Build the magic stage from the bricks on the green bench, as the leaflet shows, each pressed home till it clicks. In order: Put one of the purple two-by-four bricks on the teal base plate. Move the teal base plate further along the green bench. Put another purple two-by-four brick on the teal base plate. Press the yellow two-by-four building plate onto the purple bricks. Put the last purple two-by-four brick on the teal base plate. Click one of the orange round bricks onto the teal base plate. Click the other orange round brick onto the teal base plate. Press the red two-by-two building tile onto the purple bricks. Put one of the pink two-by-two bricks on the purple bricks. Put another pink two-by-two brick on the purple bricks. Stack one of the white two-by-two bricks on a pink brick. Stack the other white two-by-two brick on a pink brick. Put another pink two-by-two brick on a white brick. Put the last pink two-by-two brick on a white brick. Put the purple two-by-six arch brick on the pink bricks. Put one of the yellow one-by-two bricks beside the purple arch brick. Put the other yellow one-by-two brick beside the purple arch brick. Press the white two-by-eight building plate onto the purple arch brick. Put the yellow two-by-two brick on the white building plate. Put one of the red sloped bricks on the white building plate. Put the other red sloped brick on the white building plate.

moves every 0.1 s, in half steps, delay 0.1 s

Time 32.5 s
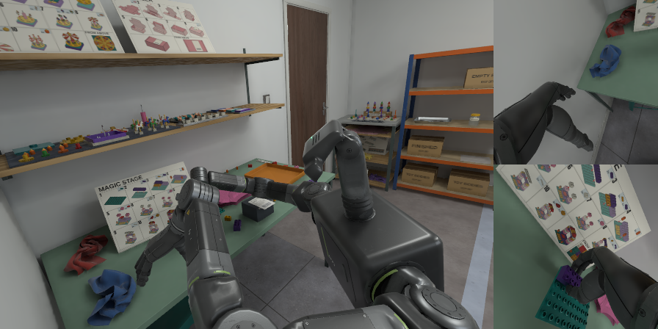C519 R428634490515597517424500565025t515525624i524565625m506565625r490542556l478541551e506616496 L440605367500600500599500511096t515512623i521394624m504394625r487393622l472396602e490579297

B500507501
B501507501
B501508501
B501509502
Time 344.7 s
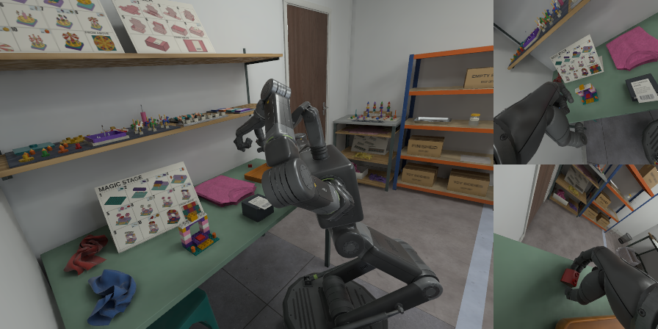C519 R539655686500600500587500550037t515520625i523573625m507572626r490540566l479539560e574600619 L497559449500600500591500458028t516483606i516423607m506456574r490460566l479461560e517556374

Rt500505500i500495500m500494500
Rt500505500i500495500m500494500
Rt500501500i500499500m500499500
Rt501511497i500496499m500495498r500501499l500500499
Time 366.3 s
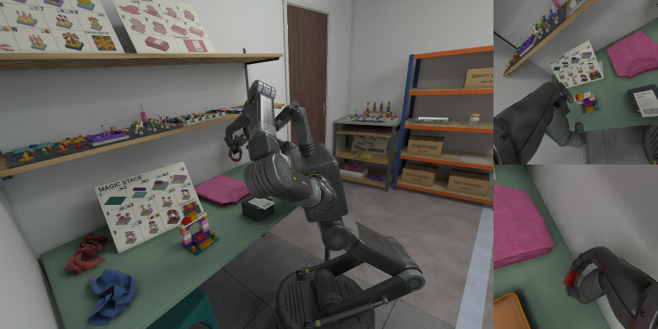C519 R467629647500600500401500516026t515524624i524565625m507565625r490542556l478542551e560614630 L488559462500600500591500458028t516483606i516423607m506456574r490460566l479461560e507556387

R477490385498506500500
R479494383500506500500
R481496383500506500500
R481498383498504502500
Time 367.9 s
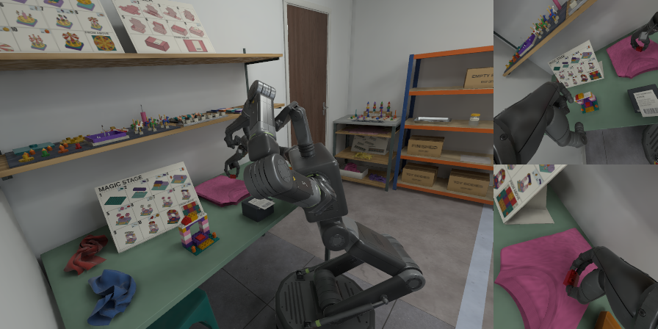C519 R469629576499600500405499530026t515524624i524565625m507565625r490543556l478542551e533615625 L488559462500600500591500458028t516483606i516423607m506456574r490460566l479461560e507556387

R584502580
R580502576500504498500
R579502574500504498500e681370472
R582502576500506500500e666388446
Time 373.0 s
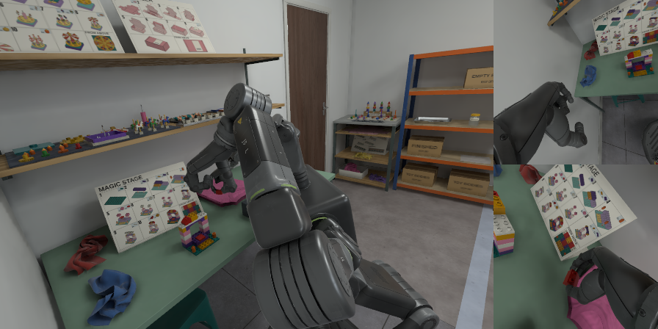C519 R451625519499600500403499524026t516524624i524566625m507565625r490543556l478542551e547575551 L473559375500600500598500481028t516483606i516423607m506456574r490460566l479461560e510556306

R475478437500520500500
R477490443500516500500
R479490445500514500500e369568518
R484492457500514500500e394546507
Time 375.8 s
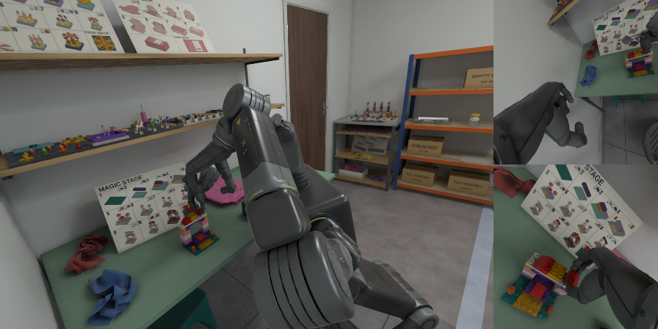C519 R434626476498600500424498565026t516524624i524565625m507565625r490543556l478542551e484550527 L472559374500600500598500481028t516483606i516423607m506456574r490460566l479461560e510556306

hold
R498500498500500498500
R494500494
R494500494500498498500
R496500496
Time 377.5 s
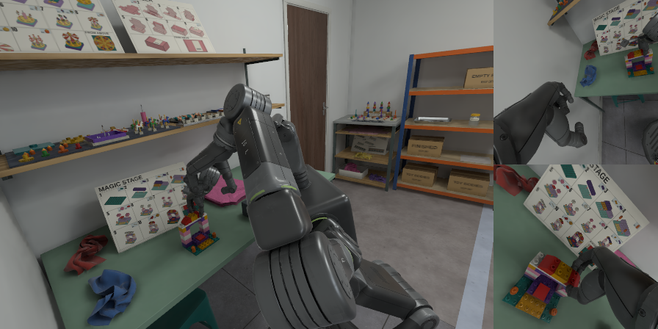C519 R433629475499600500423499564026t516524624i524565625m507564624r490543556l478542551e481550525 L473559374500600500598500481028t516483606i516423607m506456574r490460566l479461560e510556306

R502500502
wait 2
R502500500t501520495i499492498m499491497
R502498500t500507499i500497499m500497499
Rt500499500i500501500m500501500
R502496502t500499500i500501500
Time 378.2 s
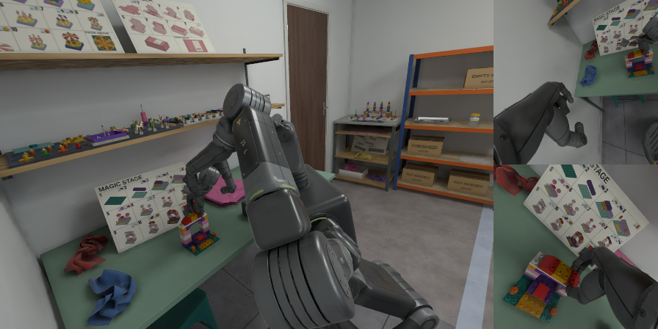C519 R433629475499600500423500564027t516523624i524565625m507565625r490543556l478542551e481550525 L472559374500600500598500481028t516483606i516423607m506456574r490460566l479461560e510556306

R502482502t500499500i500502500m500502500
R504464506t500498500i500502500m500502500
R513446519t500495500i500506500m500507500r500499501l500499501
R524438537t500490499i500512500m500513500r500499504l500498504
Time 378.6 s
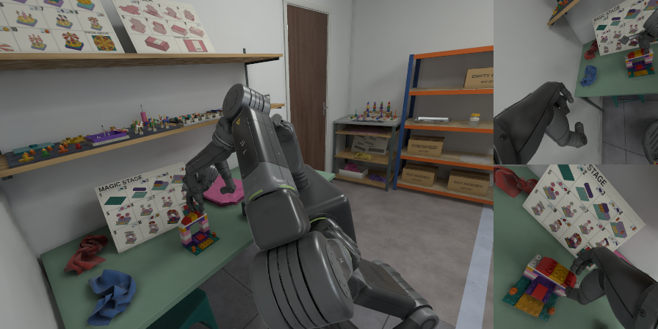C519 R433625476499600500423499564032t516520624i524568625m507568625r490543556l478542551e483549526 L472559374500600500598500481028t516483606i516423607m506456574r490460566l479461560e510556306

R534442552t499487500i500516500m500517500l500499503e561526561
R537450558t499485500i500517500m500517500r500499507l501498503
R532464553t500491500l501499504
R526474543502500498500r500499505
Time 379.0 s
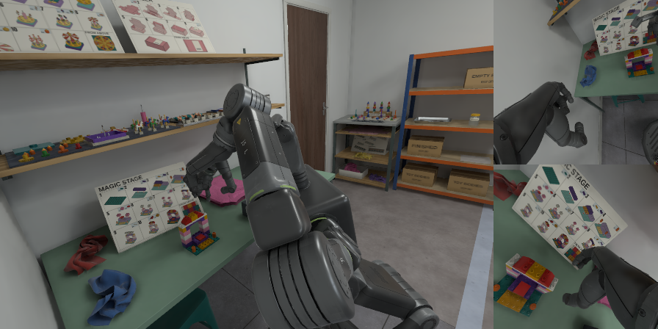C519 R439614486499600500424500564067t515505624i524587625m507587625r490541562l478539555e495553537 L473559374500600500598500481028t516483606i516423607m506456574r490460566l479461560e510556306

R519482529t500499500l500501503
R513486521l500500502
hold
R504496504
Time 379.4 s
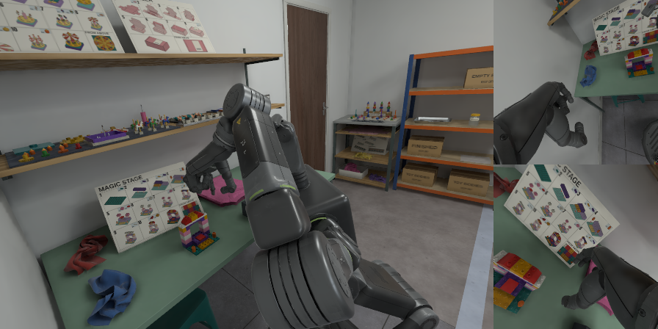C519 R443611492500600500423500564072t515503624i524590625m507590625r490540566l479539559e501559544 L473559374500600500598500481028t516483606i516423607m506456574r490460566l479461560e510556306

hold
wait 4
R500496498
hold
hold
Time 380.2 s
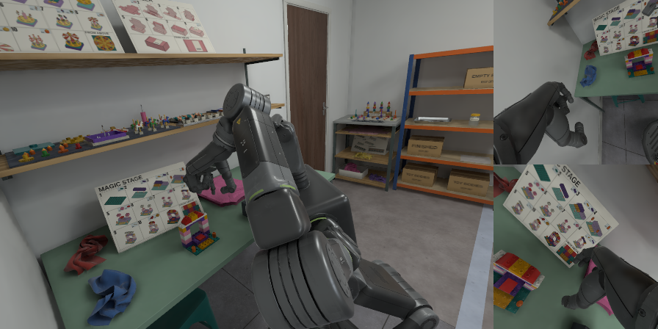C519 R443610492500600500423500564072t515503624i524590625m507590625r490540566l479539560e501559544 L473559374500600500598500481028t516483606i516423607m506456574r490460566l479461560e510556306

hold
hold
hold
hold
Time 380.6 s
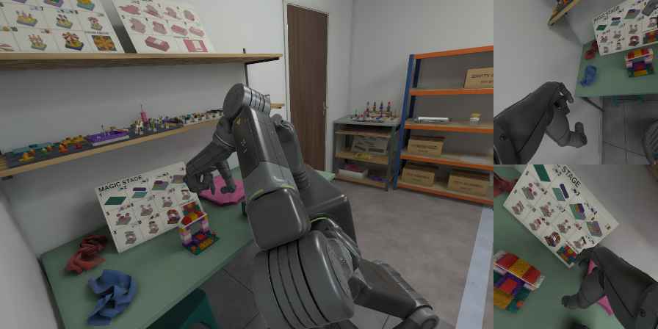C519 R443610492500600500423500564072t515503624i524590625m507590625r490540566l479539560e501559544 L473559374500600500598500481028t516483606i516423607m506456574r490460566l479461560e510556306

hold
hold
hold
hold
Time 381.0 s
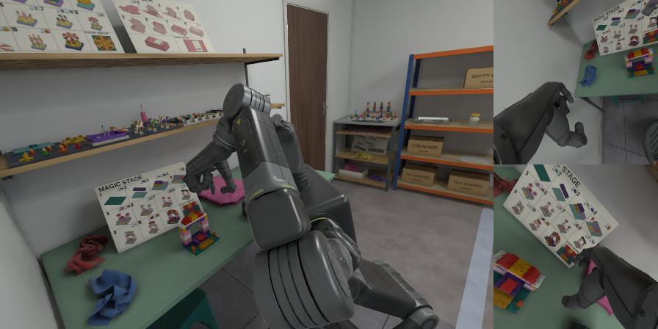C519 R443610492500600500423500564072t515503624i524590625m507590625r490540566l479539560e501559544 L473559374500600500598500481028t516483606i516423607m506456574r490460566l479461560e510556306

done
